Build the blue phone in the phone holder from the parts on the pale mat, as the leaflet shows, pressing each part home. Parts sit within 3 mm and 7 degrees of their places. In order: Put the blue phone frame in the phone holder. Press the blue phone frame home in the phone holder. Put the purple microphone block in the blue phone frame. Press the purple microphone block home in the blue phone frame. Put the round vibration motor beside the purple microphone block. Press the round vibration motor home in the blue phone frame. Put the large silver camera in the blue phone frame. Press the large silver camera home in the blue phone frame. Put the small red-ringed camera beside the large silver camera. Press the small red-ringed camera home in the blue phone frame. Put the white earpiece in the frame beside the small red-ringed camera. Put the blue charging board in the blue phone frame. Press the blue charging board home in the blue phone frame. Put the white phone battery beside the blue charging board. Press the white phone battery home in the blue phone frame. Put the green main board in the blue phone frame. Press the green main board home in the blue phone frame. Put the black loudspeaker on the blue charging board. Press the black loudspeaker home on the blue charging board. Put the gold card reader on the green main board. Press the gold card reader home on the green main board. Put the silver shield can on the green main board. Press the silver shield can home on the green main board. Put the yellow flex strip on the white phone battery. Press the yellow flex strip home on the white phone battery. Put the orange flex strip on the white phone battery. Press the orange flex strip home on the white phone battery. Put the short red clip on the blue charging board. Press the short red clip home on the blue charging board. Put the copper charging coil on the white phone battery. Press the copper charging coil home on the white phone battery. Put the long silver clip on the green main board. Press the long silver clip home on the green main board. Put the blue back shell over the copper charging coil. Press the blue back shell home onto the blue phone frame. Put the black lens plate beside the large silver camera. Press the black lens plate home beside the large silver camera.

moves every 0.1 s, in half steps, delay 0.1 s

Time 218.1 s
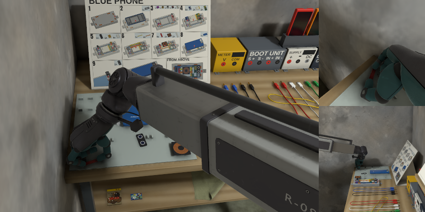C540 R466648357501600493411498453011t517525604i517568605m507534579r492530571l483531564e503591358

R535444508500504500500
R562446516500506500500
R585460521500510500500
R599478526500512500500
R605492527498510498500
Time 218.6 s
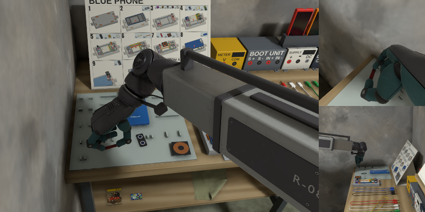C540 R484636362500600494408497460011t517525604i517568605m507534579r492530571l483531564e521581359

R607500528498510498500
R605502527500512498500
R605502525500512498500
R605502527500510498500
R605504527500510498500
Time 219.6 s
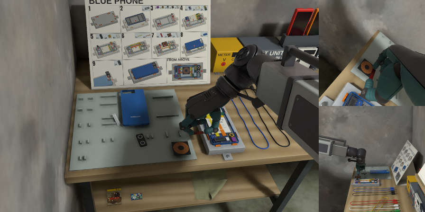C540 R540636376498600493402497480011t517525604i517568605m507534579r492530571l483531564e570581365

R579506522500508498500
R556510516500506498500
R529514508
R510514502
hold
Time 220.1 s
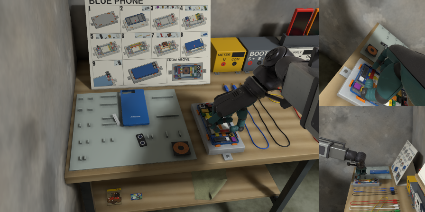C540 R553639380498600493401497484011t517525604i517568605m507534579r492530571l483531564e581583367

hold
R498500500
hold
R498502502
R495508503496498499500
R491514502492496498500
R493514503
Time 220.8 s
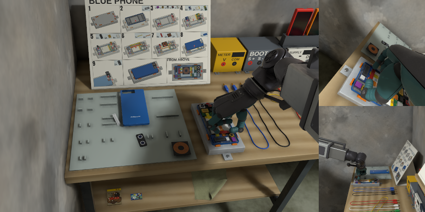C540 R553640380499600491401497483011t517525604i517568605m507534579r492530571l483531564e580585369

R496510501
hold
R498502500
hold
hold
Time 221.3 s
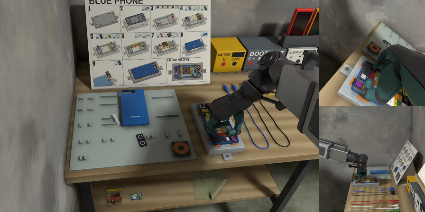C540 R552642380499599490402498483011t517525604i517568605m507534579r492530571l483531564e580586370

hold
hold
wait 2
R498498498
hold
hold
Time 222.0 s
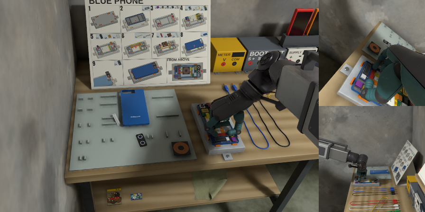C540 R552642380499599490402498483011t517525604i517568605m507534579r492530571l483531564e580586370

hold
R498502500
R498502500498498498500
hold
Rt499501499
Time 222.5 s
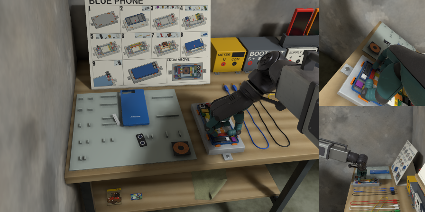C540 R552643380500599489402498482011t517525604i517568605m507534579r492530571l483531564e580586370

Ri500499500
Rt500499500i500501500r500500501
Rr500500501
Rt500498500i500501500r500500499
Rt500498500i499503500m500501503r500500502l500500502
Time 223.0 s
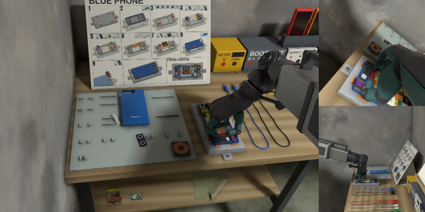C540 R552643380500599489402498482012t517524604i517569605m507534579r492530572l483531564e580586370

Rm500501505r499501503
Rm500501505l499501504
Ri500501500m500501503r499501503l500501504
Rm500501503
Rm500501502r500500502l500501502
Rl500501502
hold
